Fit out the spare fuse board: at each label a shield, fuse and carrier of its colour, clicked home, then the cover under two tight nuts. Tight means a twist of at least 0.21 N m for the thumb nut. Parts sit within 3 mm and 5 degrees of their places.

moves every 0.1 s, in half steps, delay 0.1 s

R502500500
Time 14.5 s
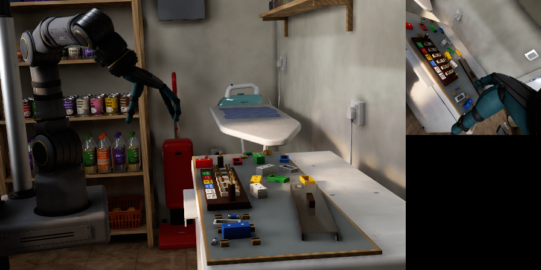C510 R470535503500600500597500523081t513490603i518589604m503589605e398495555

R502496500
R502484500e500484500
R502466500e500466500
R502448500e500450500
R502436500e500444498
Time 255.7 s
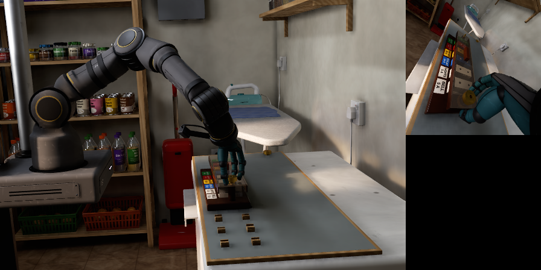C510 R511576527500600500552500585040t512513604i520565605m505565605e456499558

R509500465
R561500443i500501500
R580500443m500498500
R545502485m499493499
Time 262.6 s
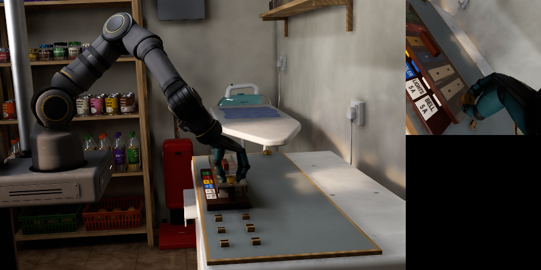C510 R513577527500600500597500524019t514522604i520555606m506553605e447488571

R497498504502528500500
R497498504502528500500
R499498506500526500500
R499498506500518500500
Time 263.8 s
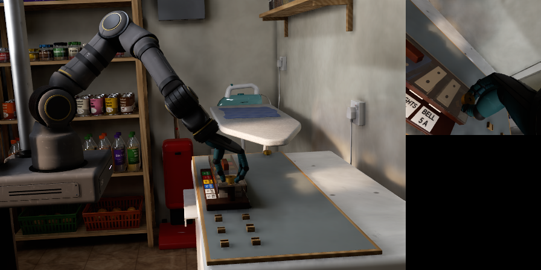C510 R512577527501600500600499494019t514522604i519555606m505553605e444487576

R499498506500526500500
R499500506502526500500
R499500506502526500500
hold
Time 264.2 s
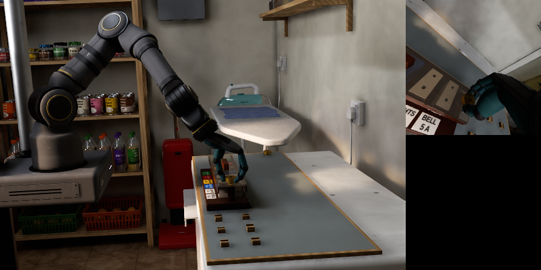C510 R512576527501600500598499479019t512523604i519555606m505553605e442487579

hold
R499498506500504502500
hold
hold
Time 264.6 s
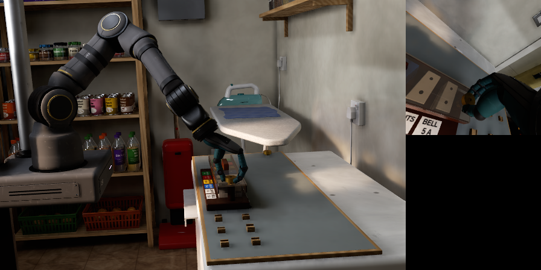C510 R512577527500600500596500472019t512523604i519555606m505553605e442487580

R499498506500500500500
hold
hold
hold
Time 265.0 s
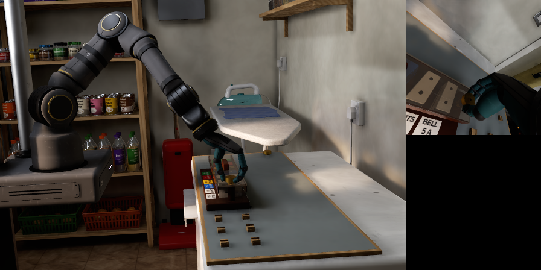C510 R512576527500600500596500471019t512523604i519555606m505553605e442487581

R499500506500506500500
R501498506500512500500
R501498506500518500500
R501498506502520500500
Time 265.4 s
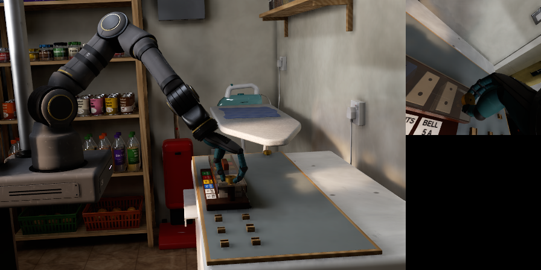C510 R512576527500600500595500468019t512523604i519555606m505553605e441487581

R501500506502522500500
R501500506502520500500
R501498506500514500500
R501498506500508500500
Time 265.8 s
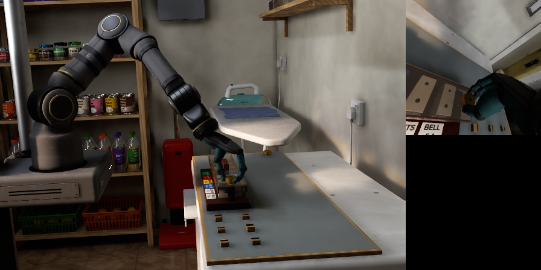C510 R512577527500600500590500457019t512523604i519555606m505553605e441488583

hold
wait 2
Rt504521493i499486495m500491496
R501496506t501507499i500495499m500497499
Rt500499500i500501500m500501500
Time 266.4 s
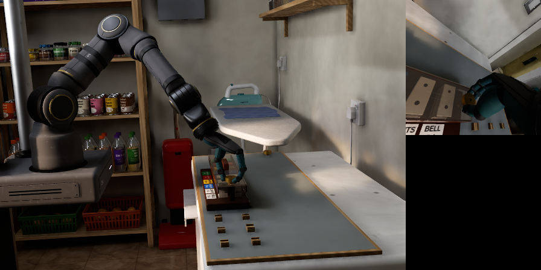C510 R512576527500600500589500455019t512523604i520555606m505553605e441488584

Rt500499500i499501500m500501500
Rt501498500i499502500m500501500
R501496504t501498500i499502500m500501500
Rt501495499i499506499m500505499
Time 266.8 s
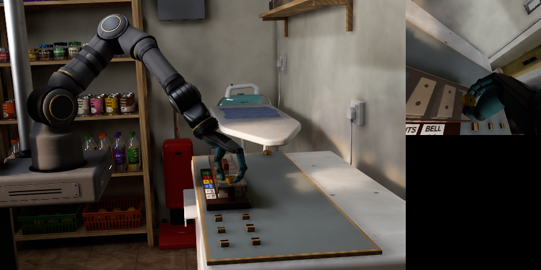C510 R512576528500600500589500455024t511520604i520558606m504557606e440488584

R500498502t501492500i500509499m501510499
Rt501494500i501507499m501510498
Rm501505500
R500500498
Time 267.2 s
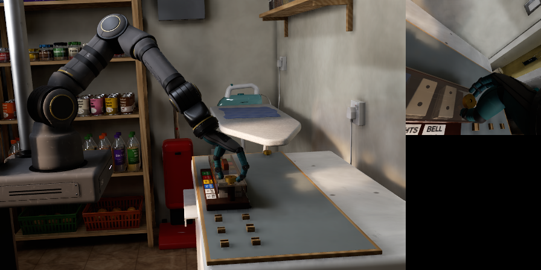C510 R512576529500600500589500455038t512514604i519565605m505565605e440488585

hold
R501500496i500499500
Rm500499500
hold
hold
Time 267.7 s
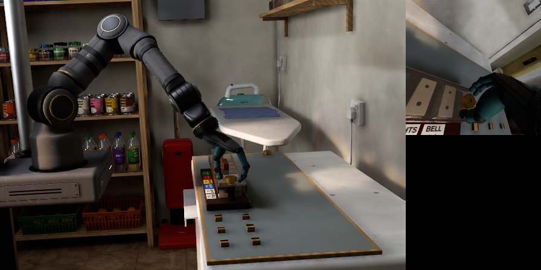C510 R512576528500600500589500455040t513513604i520565605m505566605e440488584

hold
R500500500500482500500
R500500498500462500500e507490469
R500500498500440500500
R503500496500426500500
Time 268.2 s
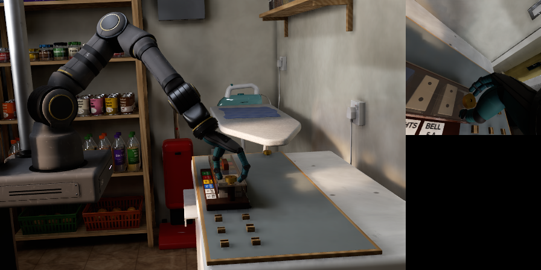C510 R512576528500600500594500465040t513513604i520565605m505566605e440487582

R502500498500420500500
R503498496500418498500
R503498496500416498500
R502498498502416498500e536524451
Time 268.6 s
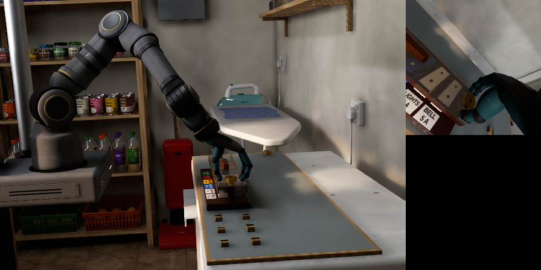C510 R512576528500600500600500508040t513513604i520565605m505566605e444486574

R500500498502416500500
R500500498502418500500
R501500496500418500500
R501500496500418500500
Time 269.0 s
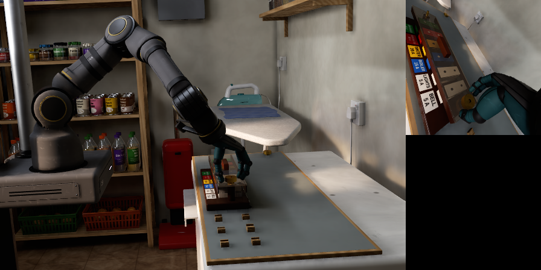C510 R513576528500600500585500552040t513513604i520565605m505566605e450490567

R500502498500424500500
R500504498502434500500e529538466
R500504498502456500500
hold
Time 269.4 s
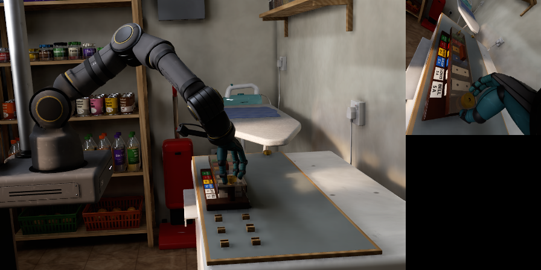C510 R513576528500600500557500582040t513513604i520565605m505566605e454496559

R500500500500492500500
hold
hold
hold
hold
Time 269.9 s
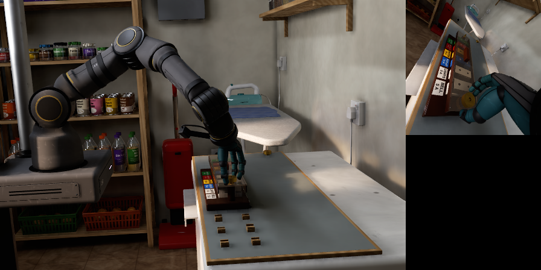C510 R513577528500600500552500585040t513513604i520565605m505566605e456498558

R500500500
hold
R500500502
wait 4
Rt500505500i500495500m500495500
R498498500
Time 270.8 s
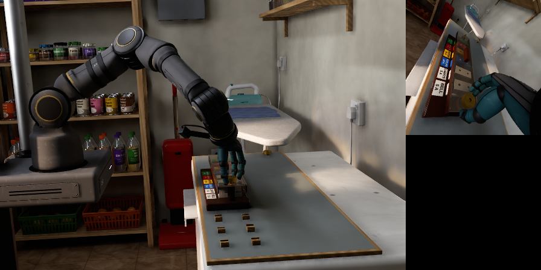C510 R513577528500600500552500585040t513513604i520565605m505566605e456498558

hold
Rt500504500i500496500m500495500
R498500498i500496500m500495500
Rt500503500i500496500
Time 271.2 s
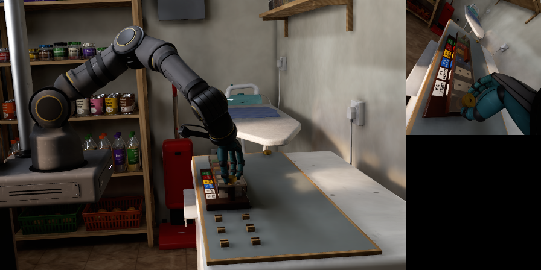C510 R512576528500600500552500585029t513518604i520560605m505559605e456498558

Rt500503500i500496500m500495500
Rt500503500i500496500m500498500
Rt500504500i500501500m500501500
Rt500509498i499496499m500495498
Rt501519494i498491497m500490496
Rt502520494i498489497m499488496
Rt501518494i499490497m499490496
Rt501518494i499489497m499489496
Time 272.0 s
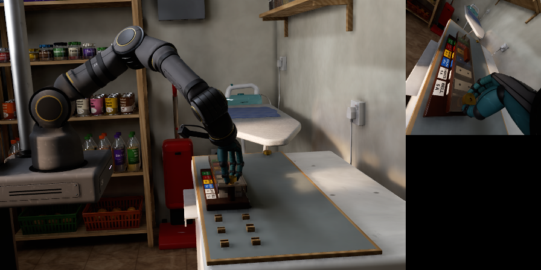C510 R512577528500600500552500585020t513523604i520556605m505555605e456498558

R500498500500504500500
R500498500500512500500
R500498500500520500500
R500500500500526500500
R500500500500528500500
